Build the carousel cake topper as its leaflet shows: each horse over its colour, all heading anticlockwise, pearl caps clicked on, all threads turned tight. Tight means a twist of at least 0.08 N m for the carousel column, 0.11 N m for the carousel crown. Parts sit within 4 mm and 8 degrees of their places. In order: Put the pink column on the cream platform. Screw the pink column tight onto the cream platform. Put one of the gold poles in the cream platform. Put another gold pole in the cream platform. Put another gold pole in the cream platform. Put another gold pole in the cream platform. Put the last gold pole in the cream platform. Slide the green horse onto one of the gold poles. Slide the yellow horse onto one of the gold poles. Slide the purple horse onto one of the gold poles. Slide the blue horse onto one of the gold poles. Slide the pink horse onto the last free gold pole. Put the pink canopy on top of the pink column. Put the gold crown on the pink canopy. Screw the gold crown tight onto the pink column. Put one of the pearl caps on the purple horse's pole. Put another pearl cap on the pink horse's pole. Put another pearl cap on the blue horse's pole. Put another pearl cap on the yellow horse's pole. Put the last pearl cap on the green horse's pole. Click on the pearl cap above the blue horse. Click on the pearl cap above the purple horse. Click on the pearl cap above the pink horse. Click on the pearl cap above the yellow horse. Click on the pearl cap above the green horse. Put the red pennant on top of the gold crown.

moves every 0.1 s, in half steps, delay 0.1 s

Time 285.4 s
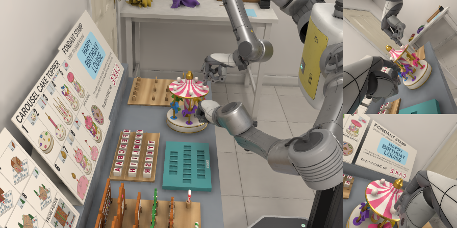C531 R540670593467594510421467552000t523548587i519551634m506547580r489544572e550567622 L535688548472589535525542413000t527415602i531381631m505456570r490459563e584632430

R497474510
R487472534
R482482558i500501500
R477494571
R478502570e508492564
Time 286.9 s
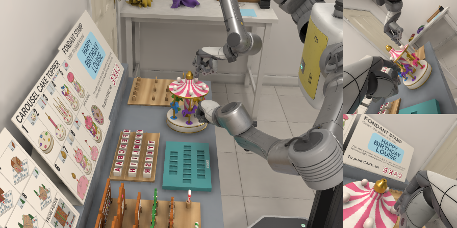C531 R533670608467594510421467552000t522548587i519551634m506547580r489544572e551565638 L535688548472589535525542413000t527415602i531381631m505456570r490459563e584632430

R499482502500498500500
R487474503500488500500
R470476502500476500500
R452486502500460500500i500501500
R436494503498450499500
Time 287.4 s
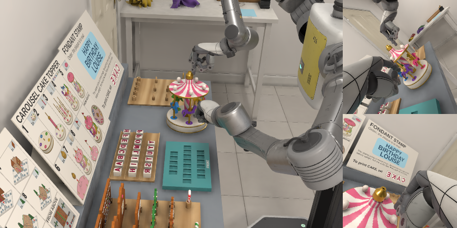C531 R527666608467594505414467539000t522548587i519551634m506547580r489544572e556560646 L534688548472589535525542413000t527415602i531381631m505456570r490459563e584632430

R440500503499452502500e525492571
R453506503499462502500
R474514503499476502500i500502501
R491518500
R500520500
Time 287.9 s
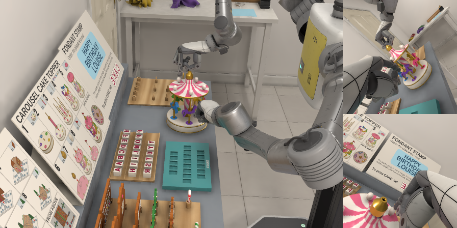C531 R516669608467594496406467513000t522548587i519551634m506547580r489544572e559560657 L534688548472589535525542413000t527415602i531381631m505456570r490459563e584632430

R502520501
R503518504i499501500
R503518504
R501516503
Ri499502501
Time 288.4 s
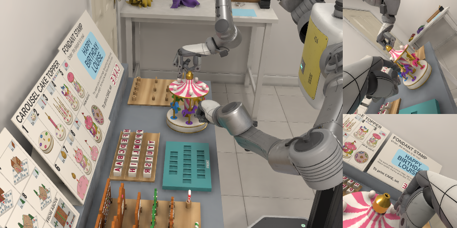C531 R517670607465594495407466513000t522548587i519550634m506547580r489544572e557562657 L535688548472589535524542413000t527415602i531381631m505456570r490459563e584632430

Ri499503501
R501496503
R501470503
R501450503e534458508
R504440502i500499500e540452509
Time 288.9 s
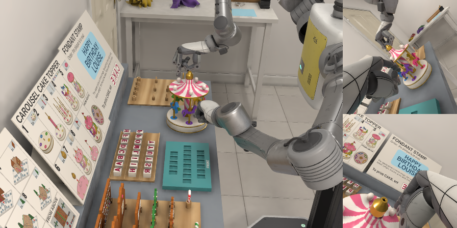C531 R516667608466594495407467513000t523548587i518553635m506547580r489544572e559560658 L534688548472589535525542413000t527415602i531381631m505456570r490459563e584632430

R506454501e530466506
hold
hold
hold
hold
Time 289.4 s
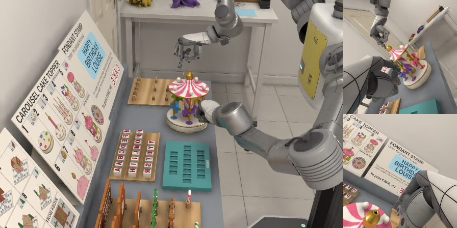C531 R516660607466594495407467513000t523548587i519551634m506547580r489544572e565553659 L534688548472589535525542413000t527415602i531381631m505456570r490459563e584632430

hold
hold
R505498503
hold
R503498504
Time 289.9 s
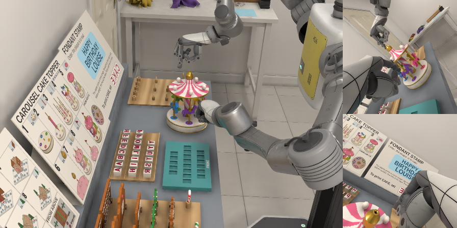C531 R517659608466594495407467513000t523548587i519551634m506547580r489544572e565553660 L535688548472589535525542413000t527415602i531381631m505456570r490459563e584632430

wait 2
Ri500502501
Rt499500510i498513503
Rt495488535i497533505
Rt489461546i497545502
Rt488448534i498541498
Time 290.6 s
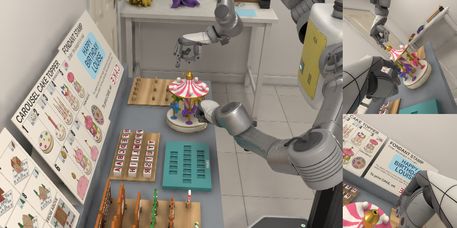C531 R517659608466594495407467513000t520544610i516574639m506547580r489544572e565553660 L534688548472589535525542413000t527415602i531381631m505456570r490459563e584632430

Rt492455512i501524497
Rt496477500
Ri501512497
Rt499496499
R504500506t501503500i500502499
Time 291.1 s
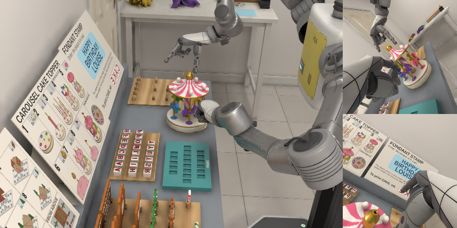C531 R517659608466594495407467513069t509492634i517609635m506547580r489544572e565553660 L534688548472589535525542413000t527415602i531381631m505456570r490459563e584632430

R504506518499500497500t501507500i500495500
R505514534500500496500t502510500i500491500
R508520556499498493500t502510500i500493499
R509522570500496491500t502510500e525524582
R510522581501496489500t502511500i500495499e538544616
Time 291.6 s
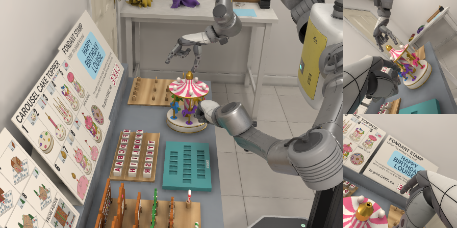C531 R517663615470595495405471513053t511503634i517599636m506547580r489544572e569556671 L534688548472589535525542413000t527415602i531381631m505456570r490459563e584632430

R511522589502498487500t502511500i500493500e552562632
R512522591500498487500t502511500i500490500e564560622
R510524590499496488500t502511500i500489500e570552605
R511524589501496489500t501509500i499489500e572552593
R512526587501498489500t501508500i499489500e571552581
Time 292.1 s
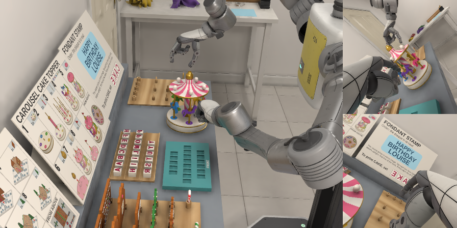C531 R520669638480598495402481509030t514520634i517586635m506547580r489544572e585570700 L534688549472589535525542413000t527415602i531381631m505456570r490459563e585632430

R510526586501498489500t501506500i500489500e569548567
R509530588501498489500t501506500i500489500e564542555
R510534586501496489500t501507501i500489500e558538545
R510536581501496489500t501508501i500495500e549532536
R509540579502496487500t500502500i500495500e535532524
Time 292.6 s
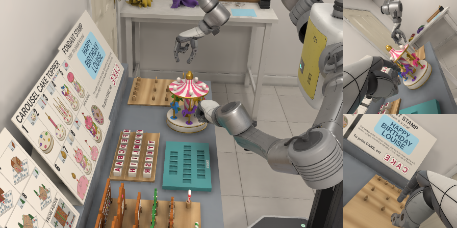C531 R522677660490599496401491507012t515530634i516570636m507547580r489544572e601580715 L534688549472589535525542413000t527415602i531381631m505456570r490459563e584632430

R508544572502498487500t500503500e527530523
R507546562501498489500t500503499i500495499r500500499e514532516
R507546548501498494500t500500499i500499500r500500499
R507544535t500501500r501500500
R505540521501500498500r500500501
